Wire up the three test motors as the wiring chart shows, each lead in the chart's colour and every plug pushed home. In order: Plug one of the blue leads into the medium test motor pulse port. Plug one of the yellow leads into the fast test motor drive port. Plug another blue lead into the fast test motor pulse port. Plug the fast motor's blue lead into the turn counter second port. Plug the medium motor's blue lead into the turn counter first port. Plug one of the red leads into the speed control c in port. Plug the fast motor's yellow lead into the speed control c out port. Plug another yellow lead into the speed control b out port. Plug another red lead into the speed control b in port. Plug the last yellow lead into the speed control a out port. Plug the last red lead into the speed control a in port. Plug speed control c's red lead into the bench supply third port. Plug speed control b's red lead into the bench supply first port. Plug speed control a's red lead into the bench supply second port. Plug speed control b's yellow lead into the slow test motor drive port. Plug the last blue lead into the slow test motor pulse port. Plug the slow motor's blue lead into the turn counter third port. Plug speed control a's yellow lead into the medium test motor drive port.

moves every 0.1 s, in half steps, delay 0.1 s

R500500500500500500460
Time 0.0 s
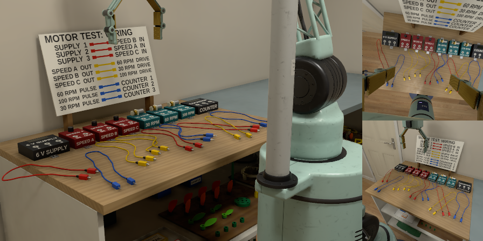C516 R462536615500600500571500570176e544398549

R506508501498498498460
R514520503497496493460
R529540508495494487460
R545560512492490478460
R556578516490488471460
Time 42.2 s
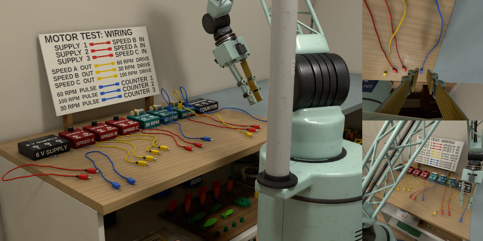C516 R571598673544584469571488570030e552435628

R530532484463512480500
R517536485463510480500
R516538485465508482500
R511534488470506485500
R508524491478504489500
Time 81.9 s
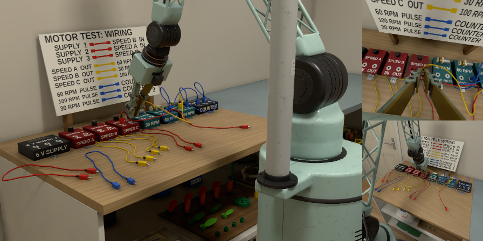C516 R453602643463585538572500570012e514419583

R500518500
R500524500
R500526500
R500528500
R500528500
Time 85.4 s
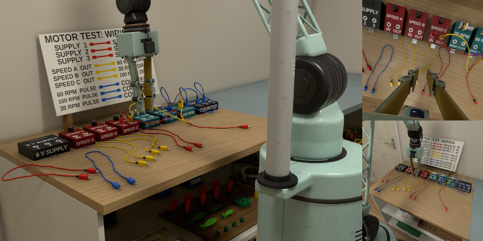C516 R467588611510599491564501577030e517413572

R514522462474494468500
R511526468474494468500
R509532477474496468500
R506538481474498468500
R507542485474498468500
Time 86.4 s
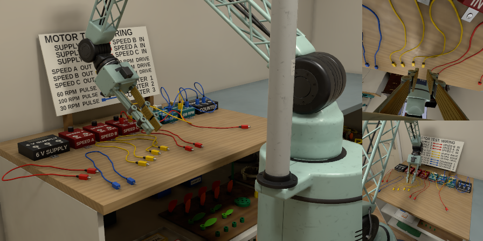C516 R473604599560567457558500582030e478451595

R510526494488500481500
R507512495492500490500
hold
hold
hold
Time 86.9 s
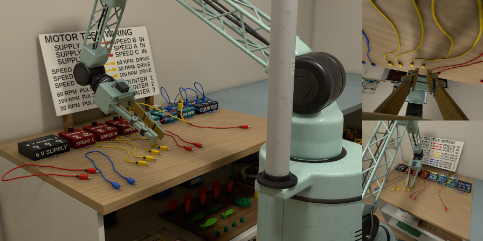C516 R475609597570553451557500582030e469466601

hold
R505506497
R508514493
R512524490
R514528491
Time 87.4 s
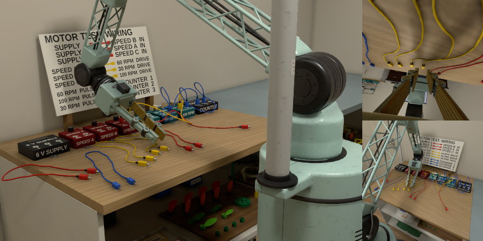C516 R476611596569553451557500582030e468466601

R514524491500502500500
R510516494
R505508497
hold
hold
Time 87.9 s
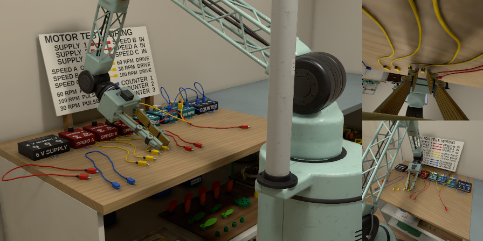C516 R479616594569553451558500581030e467468602

R500500500502500500470
hold
hold
hold
hold
hold
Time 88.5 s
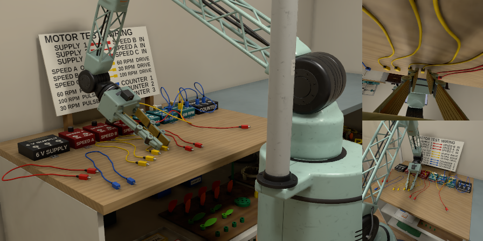C516 R479616594569553451558500582030e468468602

hold
hold
hold
hold
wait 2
R496490501501500504500
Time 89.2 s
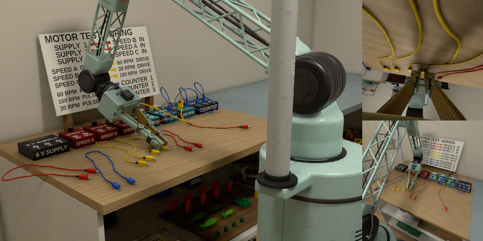C516 R479616594569553451558500581012e468468602

R493478505506502511500
R488460508512504521500
R485448511516506528500
R481438514520508531500
R480438516520508533500
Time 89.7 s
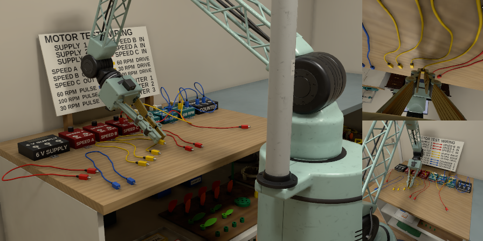C516 R477609596560565454560502580012e476454597

R478446516520508533500
R478456516520508533500
R476466517521508533500
R476470517521508533500
R471474520521508533500
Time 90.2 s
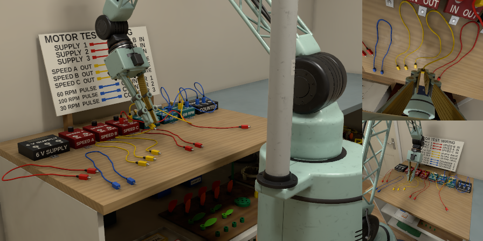C516 R471596600535587464564506577012e498429585

R468478524524508532500
R464482525524508532500
R462484527526508532500
R461486528526508532500
R461486530526506530500
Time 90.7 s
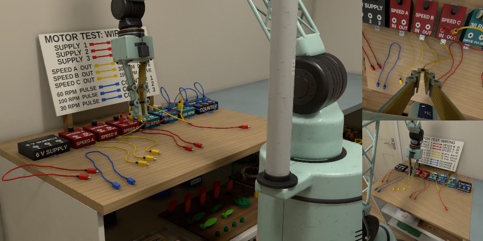C516 R462591606506598482567509573012e514415575

R458484532528506531500
R454484531528506531500
R454486531531506529500
R452490533531506527500
R450498534531506525500
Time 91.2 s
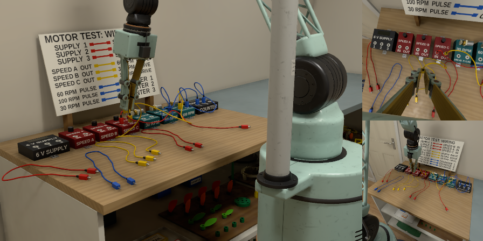C516 R451587614480598506569510572012e522408566

R449510538532506523500
R449528538530506521500
R456544534530504515500
R470558526523504507500
R480564516516502503500
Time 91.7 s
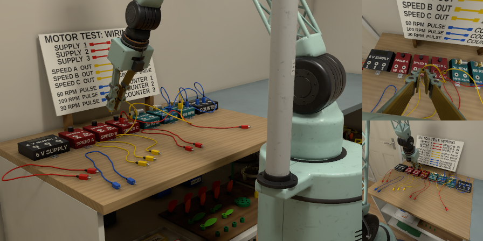C516 R438591624463588531571505571012e514412566

R490552506508502500500
R498534502
R500516498
hold
hold
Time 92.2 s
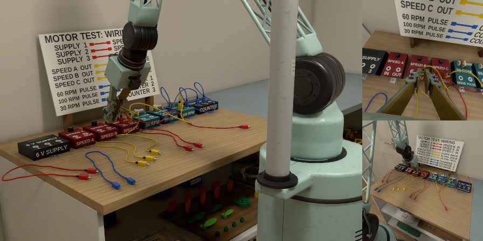C516 R436601626463585538572500570012e502420571

hold
R500504500
R500508500
R500516500
R500522500
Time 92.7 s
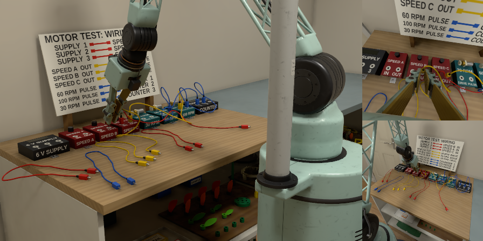C516 R436602626463585538572500570012e502420571

R500526500
R500528500
R500528500
hold
hold
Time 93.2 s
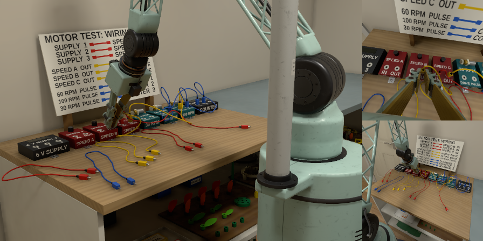C516 R436606626462584539572500570012e498423573

R500508500
R500500500
hold
hold
R500500498
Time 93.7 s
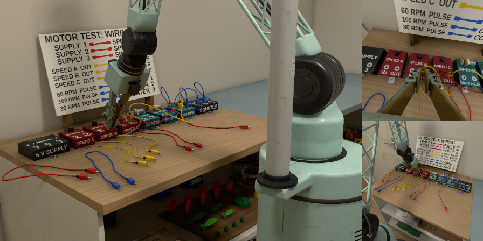C516 R435606626463585538572500570012e499422573

hold
R500500500498500498518
hold
hold
hold
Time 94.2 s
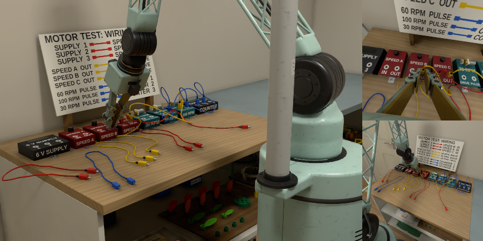C516 R436606626463585538572500570020e499422573

R500496500
R503486495
R510472490496500501500
R520450482492498500500
R530432476488498497500
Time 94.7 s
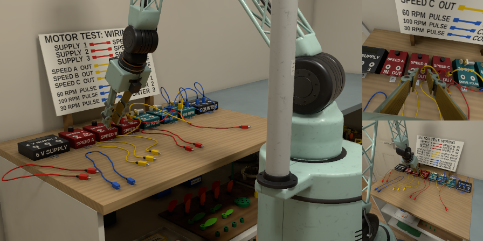C516 R436603625463585537572501570030e502420571

R543422470481498494500
R551428472475500491500
R560450476471500484500
R561476472470498479500
R567502475469500475500
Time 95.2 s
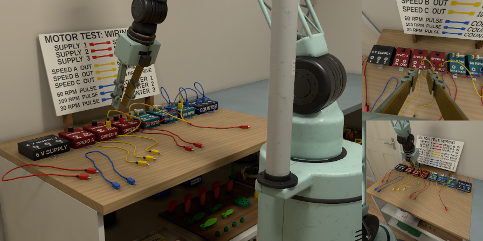C516 R448585618468592523571508570030e524407562

R569514472467500474500
R567522473467500472500
R565522475469500471500
R561520474469500471500
R559522474470498469500
